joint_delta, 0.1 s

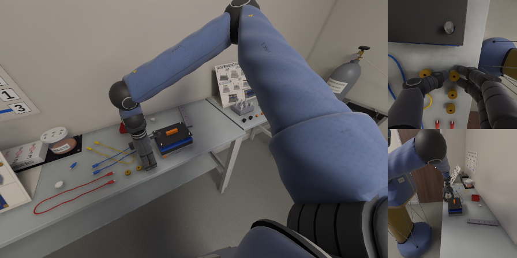R joints 111 19 -114 122 -66 8 4, 590 2 22, 0 0 -100, -99 -11 0, 14, tips 0 -18 176, 15 18 178, -15 19 178. Torso joints 618. Base. Camera 134 -37 592, 69 -29 -66, -39 -92 0

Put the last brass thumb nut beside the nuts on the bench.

R501501500500500499499504t500497500i500502500m500502500 B500500500
